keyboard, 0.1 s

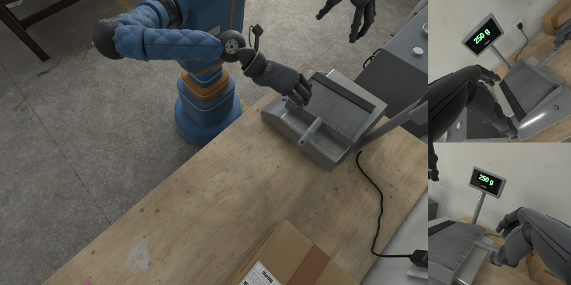R 213 496 361, 52 85 -4, 67 -43 -61, 46, tips 17 15 124, 26 78 124, 6 79 125, -15 78 121. L 340 425 543, 0 100 0, -68 0 73, 96, tips 17 13 122, 29 -106 123, 6 -107 125, -18 -107 121. Camera 759, -2 92 40, 100 2 0

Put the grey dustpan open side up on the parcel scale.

esc
